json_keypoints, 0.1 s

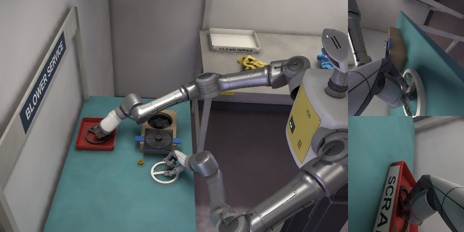R 922 -231 19, 59 -28 -75, 47 88 4, 3, tips 16 36 134, 17 62 136, 7 48 68, -12 47 60. L 604 -29 15, 66 11 -75, -21 98 -4, 1, tips 16 -38 134, 17 -60 136, 7 -49 68, -11 -46 60. Base. Camera 637 936 1162, -4 -76 -65, -100 0 6
{"right": {"points": [851.2, -197.1, 109.7, 916.7, -241.4, 18.7, 927.6, -221.0, 19.5], "thumb": [16.1, 35.8, 134.2], "index": [17.2, 61.7, 136.3], "middle": [7.2, 48.4, 67.9], "ring": [-11.6, 47.1, 60.0]}, "left": {"points": [524.9, -42.5, 105.1, 601.4, -19.0, 15.1, 605.7, -39.3, 15.8], "thumb": [16.4, -37.5, 134.2], "index": [17.3, -60.4, 135.5], "middle": [7.2, -48.6, 68.0], "ring": [-10.7, -46.2, 60.4]}, "base": [0.0, 0.0, 0.000]}

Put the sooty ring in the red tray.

{"right": {"points": [851.1, -199.1, 119.4, 917.2, -242.3, 28.2, 928.0, -221.0, 29.1], "thumb": [16.3, 35.7, 134.1], "index": [17.2, 61.3, 135.6], "middle": [7.2, 48.5, 67.8], "ring": [-11.6, 47.1, 60.1]}, "left": {"points": [525.0, -42.7, 105.0, 601.6, -19.5, 15.0, 605.8, -39.1, 15.7], "thumb": [17.1, -51.2, 129.5], "index": [19.4, -47.0, 130.6], "middle": [7.1, -48.5, 67.8], "ring": [-10.7, -45.7, 60.3]}, "base": [0.1, -0.1, 0.000]}
